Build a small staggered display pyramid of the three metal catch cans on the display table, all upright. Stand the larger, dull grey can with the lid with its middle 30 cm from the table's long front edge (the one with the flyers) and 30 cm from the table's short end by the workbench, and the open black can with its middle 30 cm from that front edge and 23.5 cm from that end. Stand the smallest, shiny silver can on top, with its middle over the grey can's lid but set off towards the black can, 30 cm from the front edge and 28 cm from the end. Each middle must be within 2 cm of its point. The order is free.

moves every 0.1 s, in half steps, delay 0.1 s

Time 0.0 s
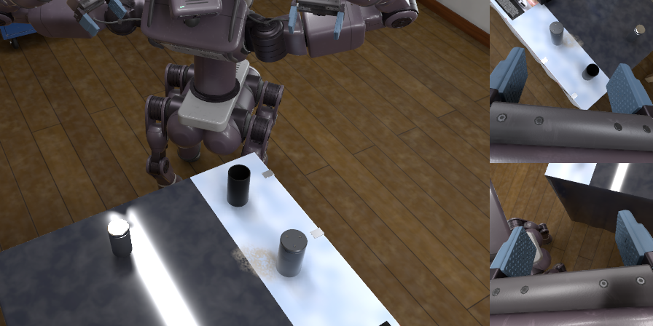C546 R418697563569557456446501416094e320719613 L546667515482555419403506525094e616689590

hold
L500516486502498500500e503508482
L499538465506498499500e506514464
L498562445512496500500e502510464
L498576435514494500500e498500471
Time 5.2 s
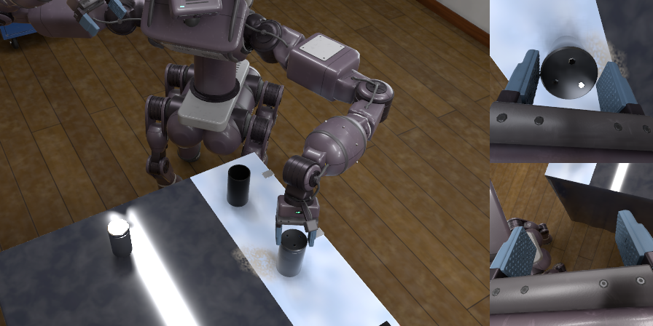C546 R418697563569557456446501416094e320719613 L542764437500593463400500502068e595722523

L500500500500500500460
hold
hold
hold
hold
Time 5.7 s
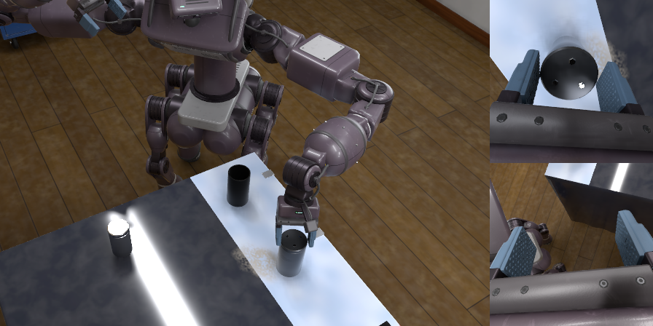C546 R418697563569557456446501416094e320719613 L542763437500593463400501501066e595722523

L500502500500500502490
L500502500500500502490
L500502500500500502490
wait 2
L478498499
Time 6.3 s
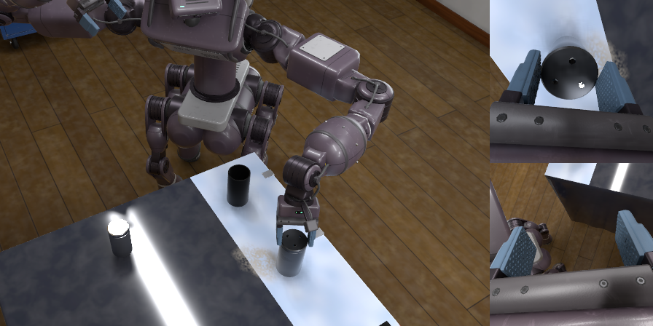C546 R418697563569557456446501416094e320719613 L542763437500593463400501501065e595721523

L446494498e475504476
L413490497502504502500
L397486496500508500500
L391488497500512500490
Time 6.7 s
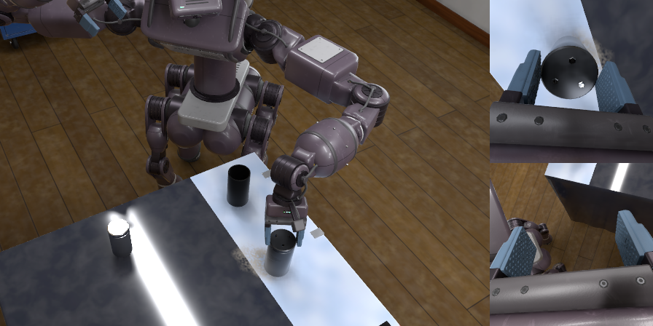C546 R418697563569557456446501416094e320719613 L530762437499593463400500503056e587724516

L389502497500514500460
L512506500500498500460
L557514499500492502460
L551512496499494504460
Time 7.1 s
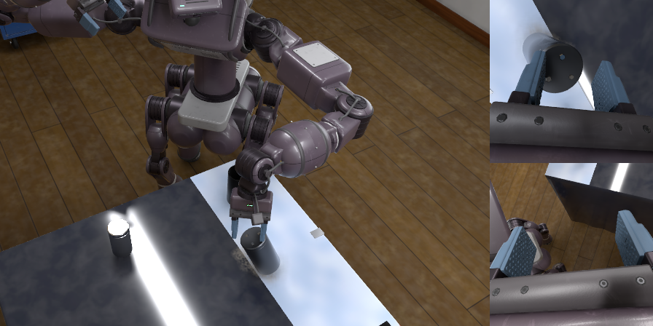C546 R417698563570557456446502416094e320720613 L522761437501593463400503505047e585725515

R498498502 L494496501500502502460
hold
R506498499
hold
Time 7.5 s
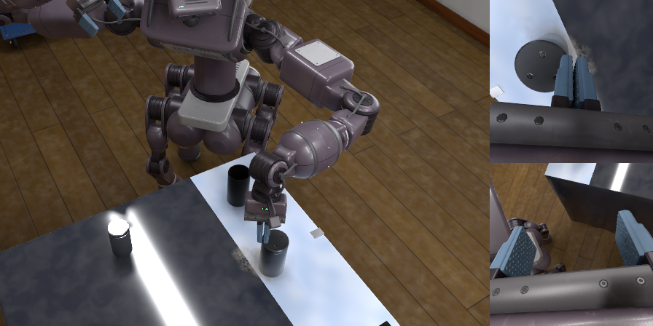C546 R418697563569557456446501416094e320719613 L523761437499593463400501505000e585725515

L498500500
hold
hold
hold
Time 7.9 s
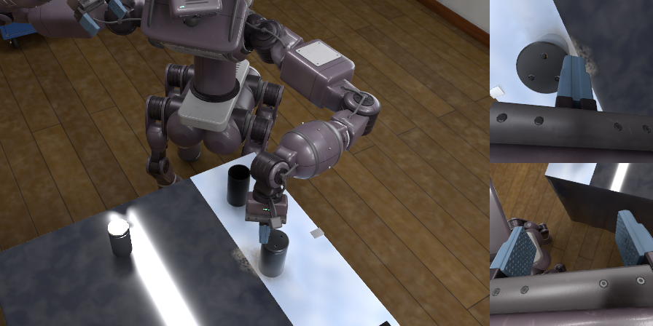C546 R418697563569557456446501416094e320719613 L523761437499593463400501506000e585725515

hold
hold
L504490501500498500540
L510480502500496502540
L520476499500496502540
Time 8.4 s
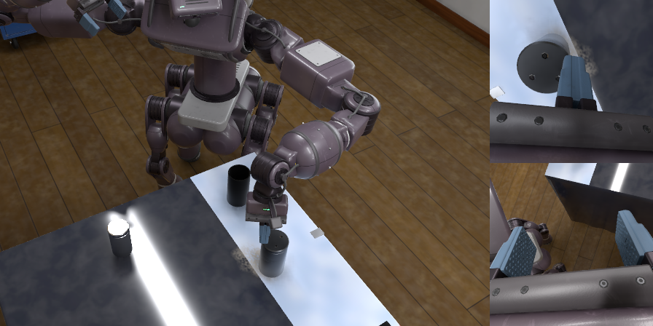C546 R418697563569557456446501416094e320719613 L524760437499593463400501505000e586724515

L530484501502496500540
L533490499502496500540
L531496499500496502540
L518498499500498502540
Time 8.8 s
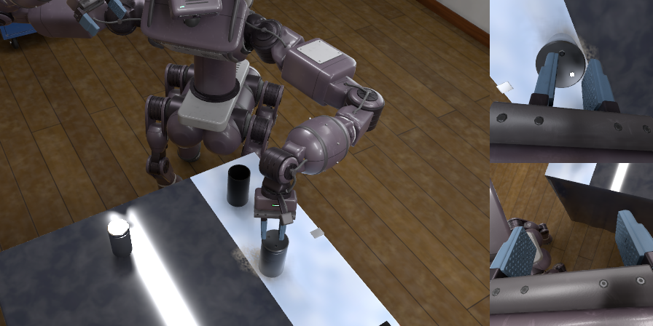C546 R418697563569557456446501416094e320719613 L529757436499593464400500502045e588722517

L508500501500500500540
L500502500500500498527
L500502500
L498504500
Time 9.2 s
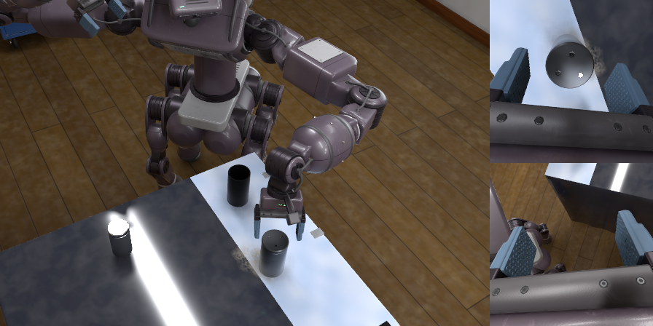C546 R418697563569557456446501416094e320719613 L531757436500593463400500501094e589722518

L500522500
L500544500e502508502
L502562500e504512503
L500562498
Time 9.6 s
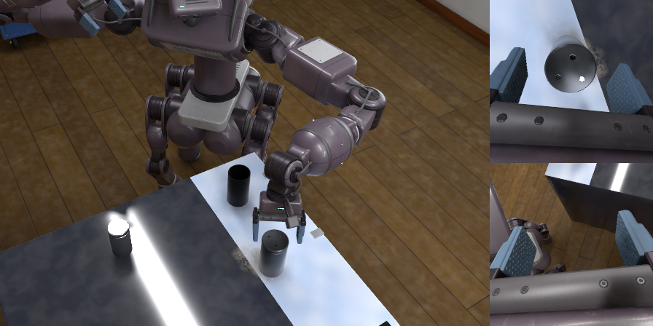C546 R418697563569557456446501416094e320719613 L531763436500593464400500501094e589724518

L500558500
L500544500
L500524502
hold
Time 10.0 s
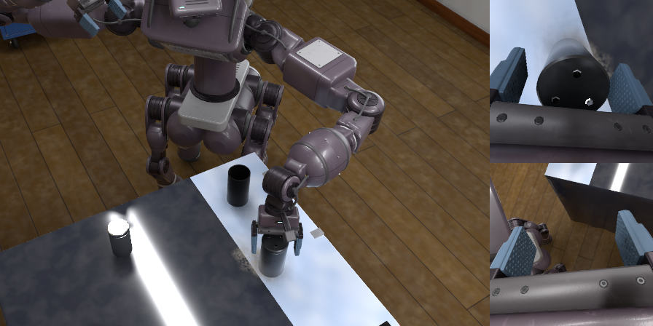C546 R418697564569557456446501416094e320719613 L531773437500593463400500501094e589727518

L500502498
L500500498500500500460
L500500500500500500460
L500500500500500500460
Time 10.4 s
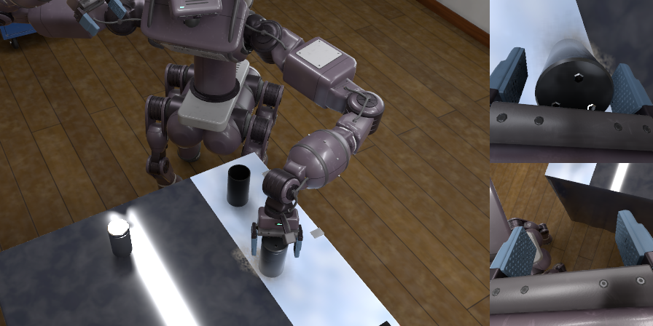C546 R418697564569557456446501416094e320719613 L531774436500593463400500501094e589728518

hold
L500498500500500500460
L500500500500500500460
L500496500500500500490
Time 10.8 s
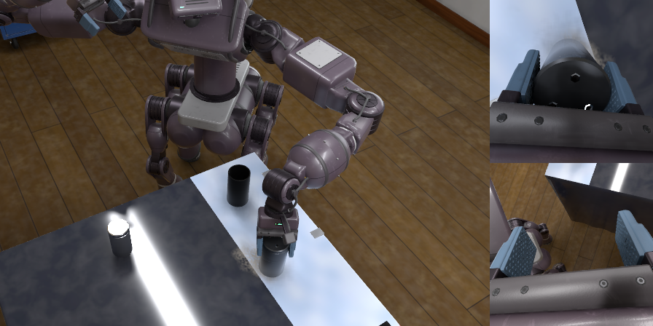C546 R418697563569557456446501416094e320719613 L531774436500593463400500501067e589728518

L500482500500500502490
L500464500500500502490
L500450502
L500448502
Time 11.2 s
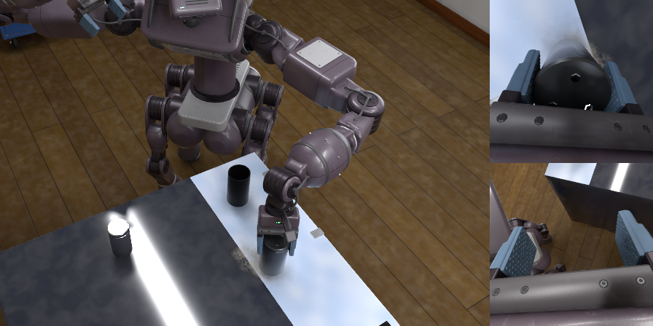C546 R418697563569557456446501416094e320719613 L531769436499593463400499501066e589726518

L500464500
hold
hold
hold
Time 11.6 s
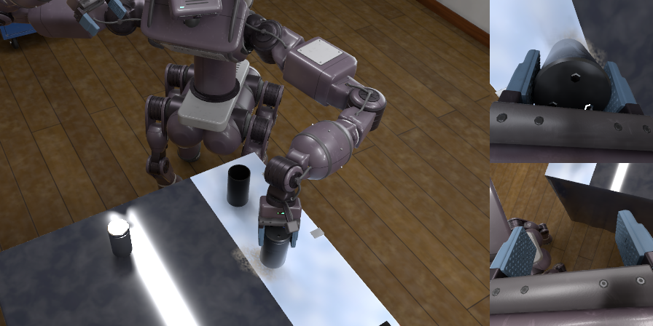C546 R418697563569557456446501416094e320719613 L531764436499593463400499501066e589724518

hold
hold
L465492501500502500500
L429486499500504500500
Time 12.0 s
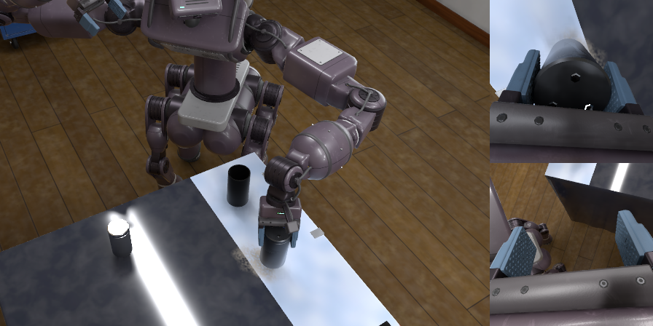C546 R418697564569557456446501416094e320719613 L529763436499593463400499502066e588725517

L401484499500508500500
L395490500500512500500e438510458
L391502499500516500500e433512459
L393516499500516500500e433518463
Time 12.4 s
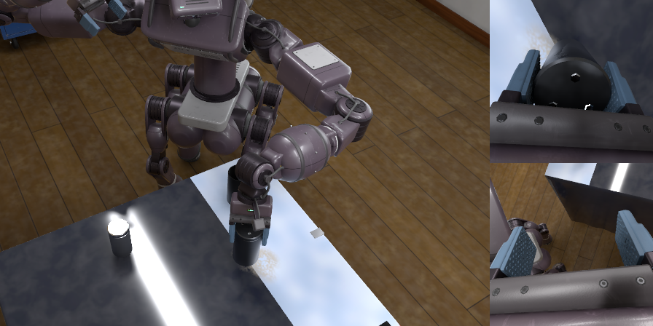C546 R418697563569557456446501416094e320719613 L508762436496593464400499510066e576727509

L417540501500512500500
L447552500500508500500
L478550501
L492536499500500500528
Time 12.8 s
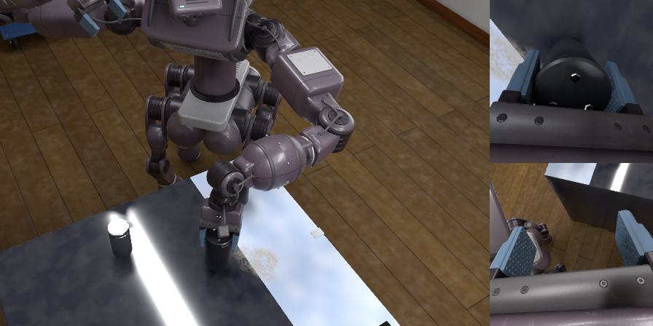C546 R418697563569557456446501416094e320719613 L495771436494593464401500516066e567733505

L500518500
hold
hold
L500500500
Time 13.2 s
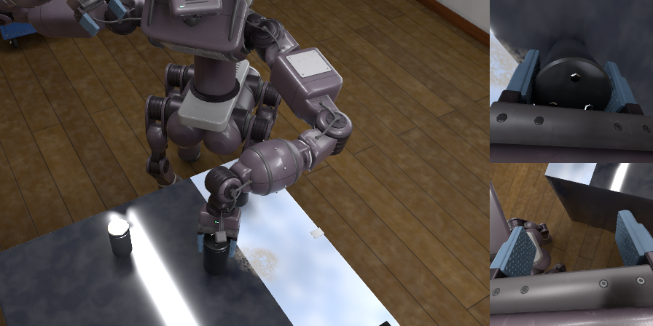C546 R418697564569557456446501416094e320719614 L495774436494593464401500515078e567734505

hold
hold
hold
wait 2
L504470515
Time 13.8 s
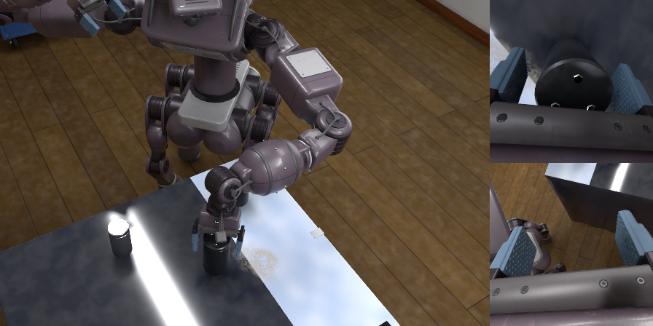C546 R418697563569557456446501416094e320719613 L495774436494593464401500515094e567734505

L505440533
L511422556
L514434577502498500500
L520452590504496501500
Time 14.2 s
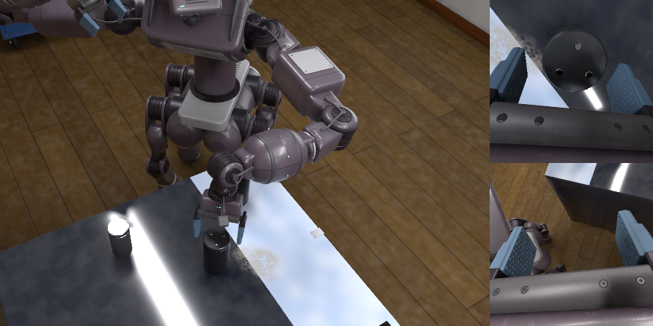C546 R418697564569557456446501416094e320719613 L497762445494593464401500515094e574728508

L522468603504496499500e556470531
L525482609504496499500e555470535
L525492609504496499500
L523498611504496501500
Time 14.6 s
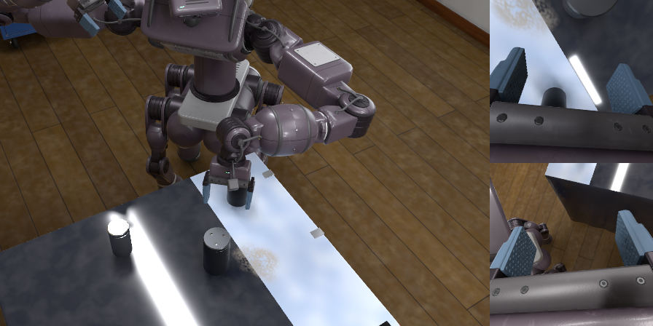C546 R418697563569557456446501416094e320719613 L502756466496594466401500512094e585723515

L523502611506496501500
L522504603504496499500
L519506588504496499500
L512504554
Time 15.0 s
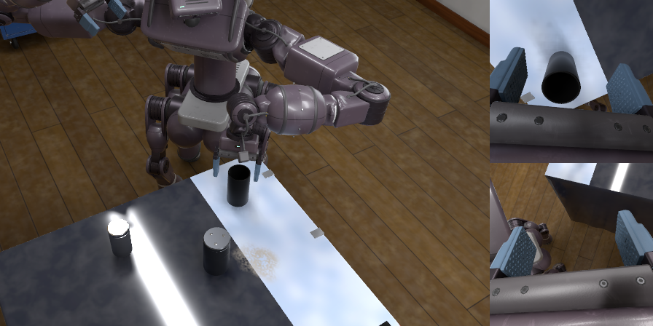C546 R418697563569557456446501416094e320719613 L507756487497594467400500510094e594719522

L505502521
hold
hold
L500526502
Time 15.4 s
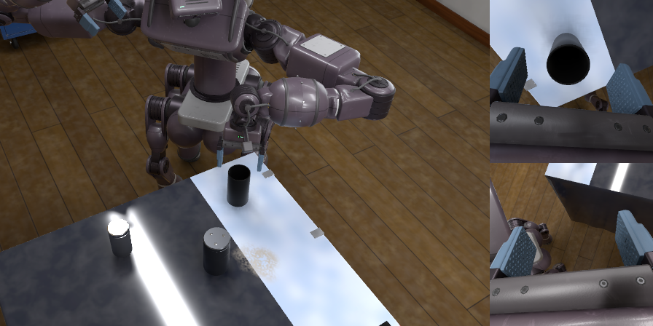C546 R418697563569557456446501416094e320719613 L508756492497595468400500509094e595718523

L499550506500500500495
L501570506
L499570504500500500494e502520500
L500564502
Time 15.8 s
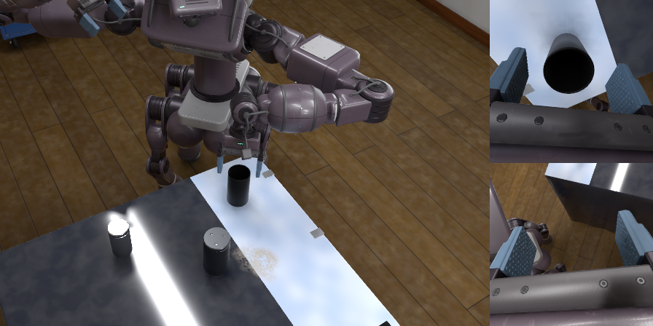C546 R418697563569557456446501416094e320719613 L508767493497595468400500509088e595723523

L500550500
L500528500
L500510502
hold
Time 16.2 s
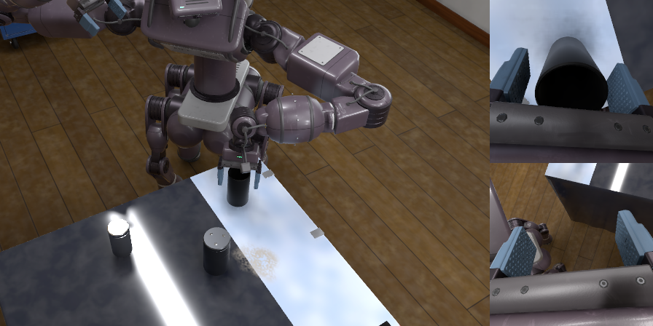C546 R418697563569557456446501416094e320719613 L508775493497595468400500509088e595725523

L500500500500502500460
L500500500500502500460
L500498500500500500460
L500498500500500500460
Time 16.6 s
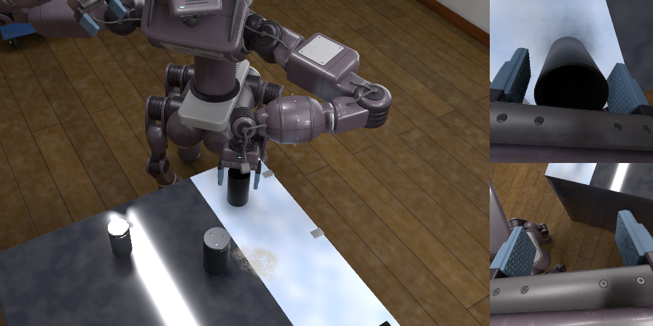C546 R418697563569557456446501416094e320719613 L508775493497595468400500510073e595725523

L500500500500500500460
L500500500500500500490
L500498500500500500490
L500484500500500500490
L500466500
